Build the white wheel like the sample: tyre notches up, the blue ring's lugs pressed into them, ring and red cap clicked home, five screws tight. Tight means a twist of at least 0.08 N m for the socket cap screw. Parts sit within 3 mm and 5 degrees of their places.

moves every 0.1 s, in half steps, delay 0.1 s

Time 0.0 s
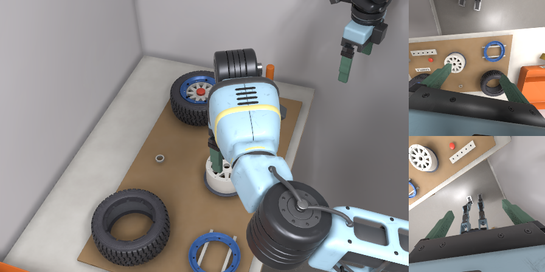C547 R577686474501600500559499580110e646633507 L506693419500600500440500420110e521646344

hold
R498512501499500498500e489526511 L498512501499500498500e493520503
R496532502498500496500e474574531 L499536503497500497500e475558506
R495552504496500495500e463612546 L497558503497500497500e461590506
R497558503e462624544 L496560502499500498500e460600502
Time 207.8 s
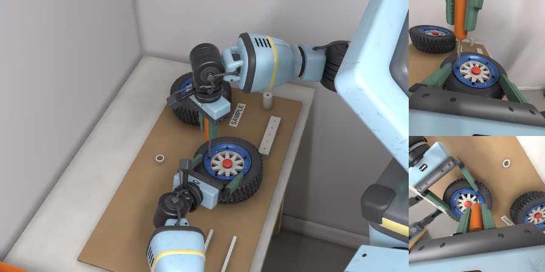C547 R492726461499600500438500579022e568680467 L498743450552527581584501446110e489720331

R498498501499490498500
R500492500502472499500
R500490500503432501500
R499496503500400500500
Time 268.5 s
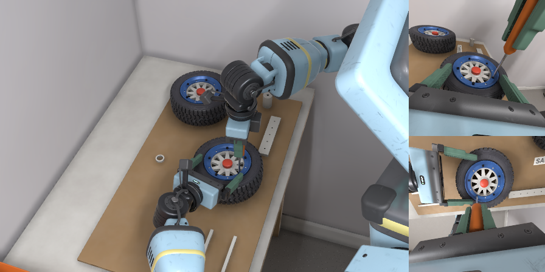C547 R510727447500600500522501597022e579679481 L498743450552526581584501446110e489720332

R498510501500546500509
R499510503499588498500
R499510503499604498500
R501510502500598500500
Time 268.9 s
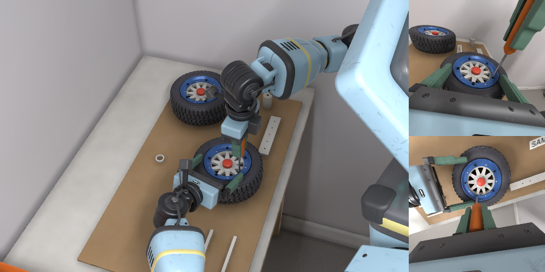C547 R510727447500600499567501574023e579679481 L498743450552526581584501446110e489720332

R500510500500562500500
R498510501500522500500
hold
hold
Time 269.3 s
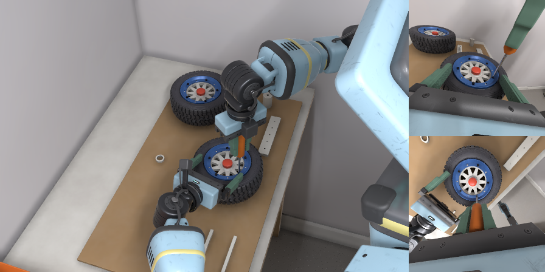C547 R510727447500600500585501553023e579679481 L498743450552526581584501446110e489720332

R499510503499548498500
R501510502499590498500
R501510502500570500500
R500510500500528500500
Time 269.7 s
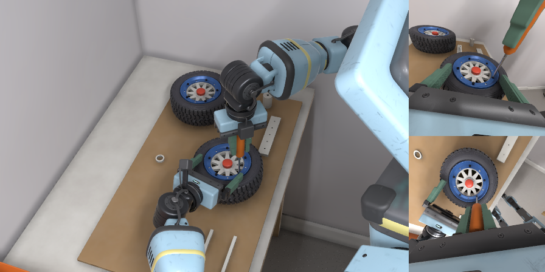C547 R510727447500600500599500517023e579680481 L498743450552526581584501446110e489720332

hold
hold
R499510503499548498500
R499510503499590498500
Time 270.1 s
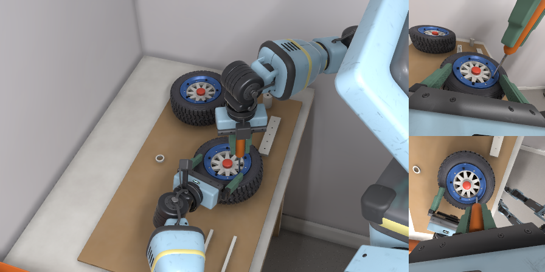C547 R510727447500600500600500506023e579680481 L498743450552527581584501446110e489720332

R500510500500570500500
hold
R499510503500506500500
hold
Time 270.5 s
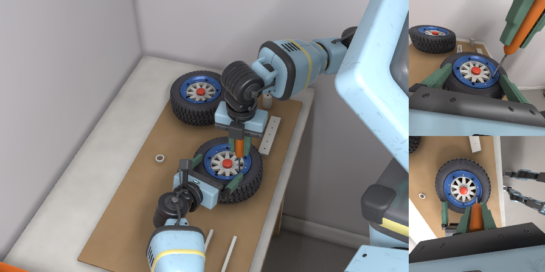C547 R510727447499600500595501468023e579680481 L498743450552527581584501446110e489720332

R499510503499508498500
R498510501499544498500
R500510500500584500500
R500510500500572500500
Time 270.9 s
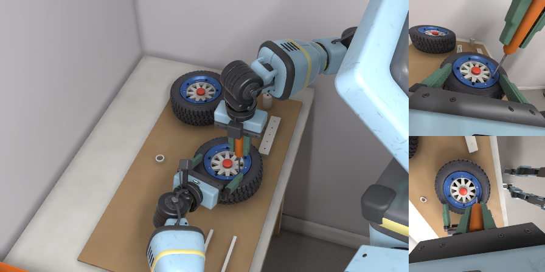C547 R510727447500600500585500447023e579681480 L498743450552527581584501446110e489720332

hold
R499508503500508500500
hold
R499508503500506500500
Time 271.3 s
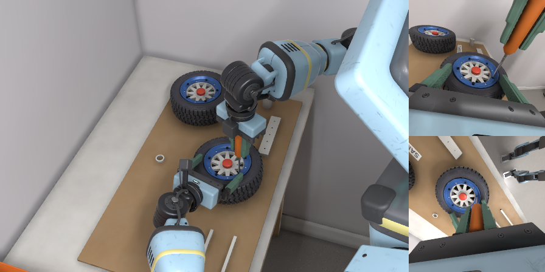C547 R510727447500600500571500430023e579681481 L498743450552527581584501446110e489720332

R499508503499540498500
R500508500499584498500
R500506500500574500500
R501506502500534500500
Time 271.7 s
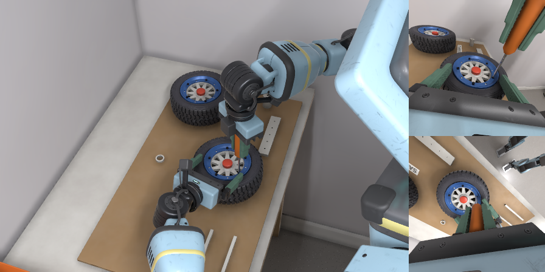C547 R510727447500600500541500409023e579682481 L498743450552527581584501446110e489720332

hold
hold
R498504501502486499490
R498502501502474499500
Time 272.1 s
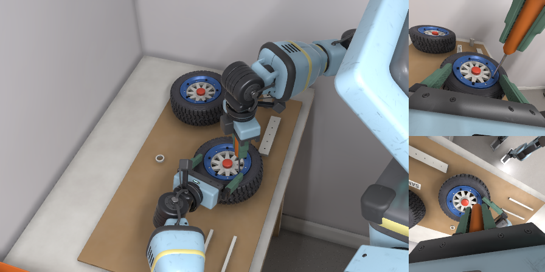C547 R510727447500600500538500407022e579682480 L498743450552527581584501446110e489720332

R498492501500480500500 L500498500
R499480503 L499484498
R499470503 L491458485
R503472505500504500500 L479442468e477462469
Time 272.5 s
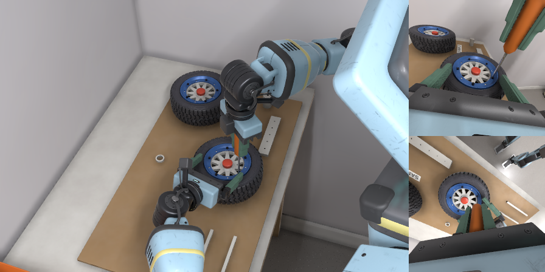C547 R510724447500600500546500411022e579680481 L498741450552527581584500446110e487717330

R510480526499512498500 L464446446e477462451
R518488553499520498500 L456462432
R524494575500528500500 L458472438
R526498585500532500500 L469478453
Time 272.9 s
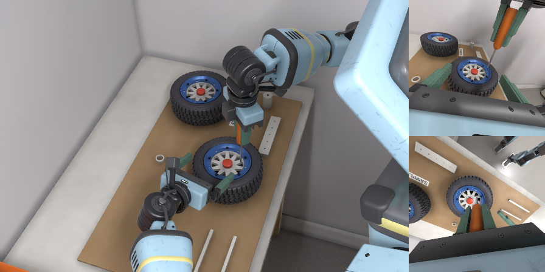C547 R513720455500600500536500407022e584678485 L489730437552528581584500446110e484711318

R528502589500532500500 L481488469
R528502589500532500500 L491494485
R529500590500534500500 L495498494
R529502590500536500500
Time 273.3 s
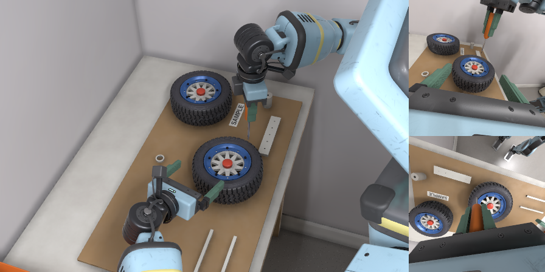C547 R520720477500600500508500400022e594678493 L486727431552528581584500446110e483709314

R529502590500534500500
R529502590500534500500
R529500590502534499500
R528502589502534499500
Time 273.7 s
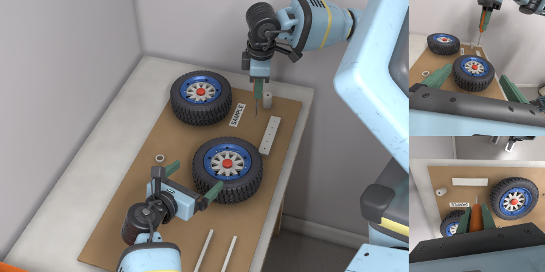C547 R526720498500600500481500402022e602678497 L486727432552528581584500446110e483709314

R527500587500534500500
R528502589500534500500
R530504588500532500500
R527512582500530500500
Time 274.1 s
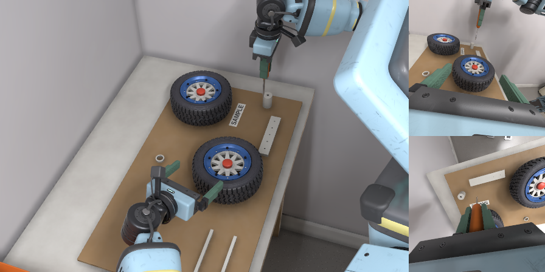C547 R532721517500600500456500410022e606677499 L486727432552528581584500446110e483709314

R518526558500522500500
R511540534502514499500
R505534515
R502522504
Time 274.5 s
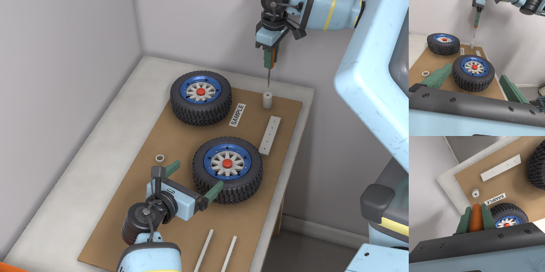C547 R535727526500600500446500416022e607680499 L486727432552528581584500446110e483710314

R500510500500500500500
hold
hold
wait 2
R499510498
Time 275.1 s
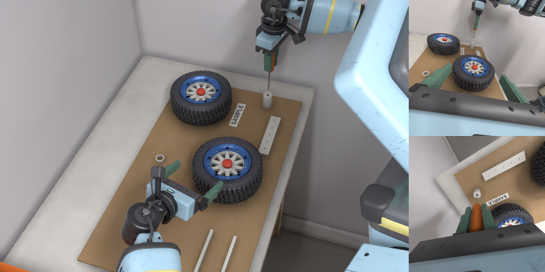C547 R535729526500600500446500416022e607680499 L486727432552528581584500446110e483710314

R499520498
R500528500
R500528500
R500530500
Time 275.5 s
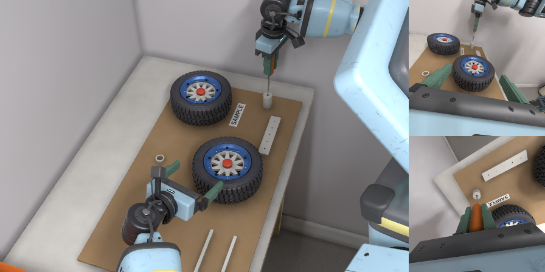C547 R535733526500600500446500416022e607683499 L486727432552528581584500446110e483710314

R500530500
R500538500
R500542500
R500534500
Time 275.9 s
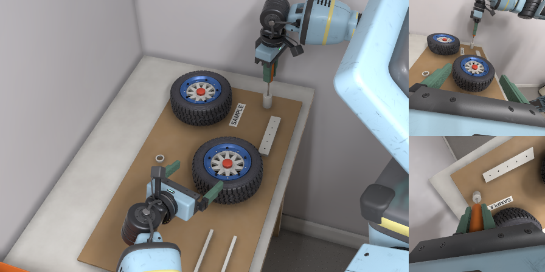C547 R535741526500600500446500416022e607687498 L486727432552528581584500446110e483710314

R500520500
R500508500
hold
hold
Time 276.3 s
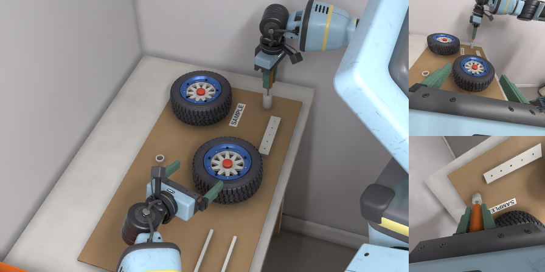C547 R535745526500600500446500416022e607688498 L486727431552528581584500446110e483710314

R500502500500500500523
hold
hold
hold
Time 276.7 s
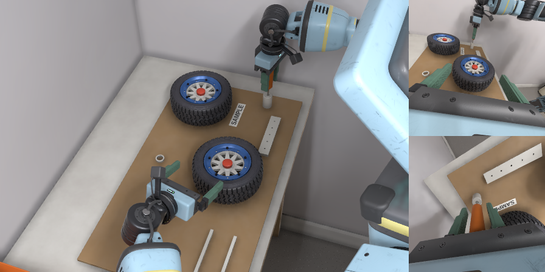C547 R535745526500600500446500416045e607688498 L486727432552528581584500446110e483710314

R499492498
R500480500
R500456500
R500428500
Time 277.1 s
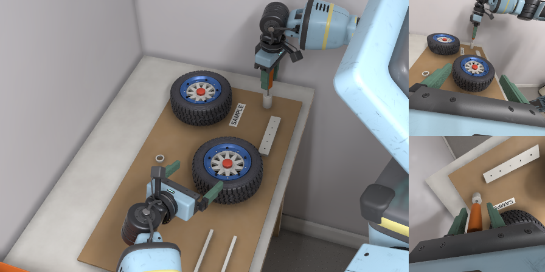C547 R535740526500600500446500416045e607686498 L486727432552528581584500446110e483710314

R498410496
R494402487
R483418464500500500540
R469446433500500500540
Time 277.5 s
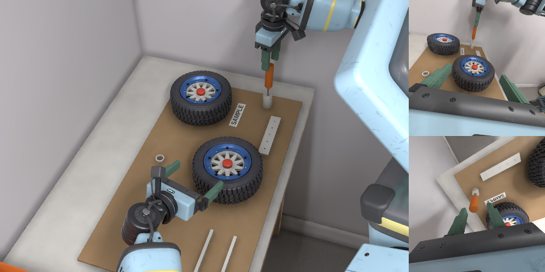C547 R532719520499600500446500416052e606677498 L486727432552528581584500446110e483710314

R463470420499500498540
R465482428499500498540
R477490449498500501536
R486496469
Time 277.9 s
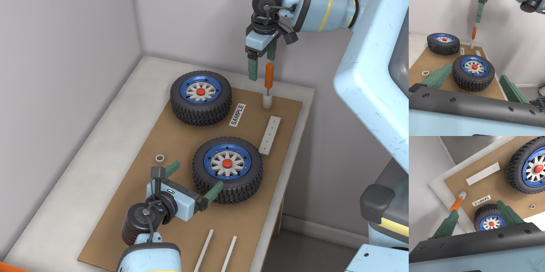C547 R526715507500600500446500416102e601675496 L486727431552528581584500446110e483710314

R493498485
hold
L500500500
hold
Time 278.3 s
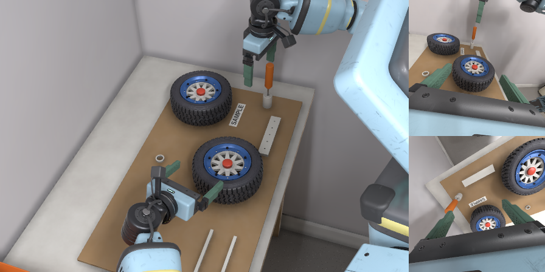C547 R525715505500600500446500416110e601675496 L486727432552528581584500446110e483710314

hold
hold
hold
hold
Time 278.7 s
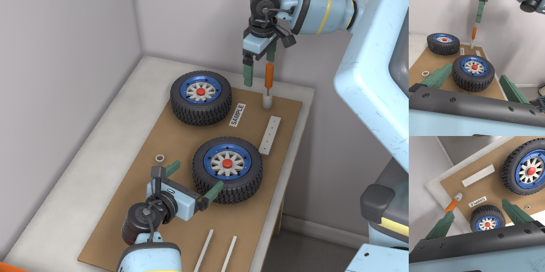C547 R525715505500600500446499416110e601675496 L486727432552528581584500446110e483710314

hold
hold
hold
hold
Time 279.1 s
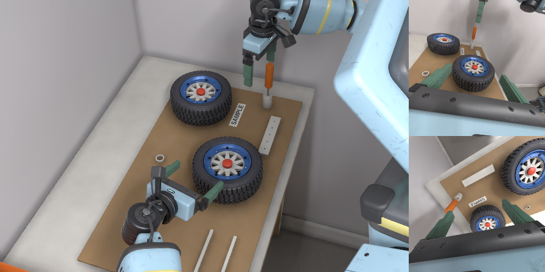C547 R525715505500600500446499416110e601675496 L486727432552528581584500446110e483710314

done
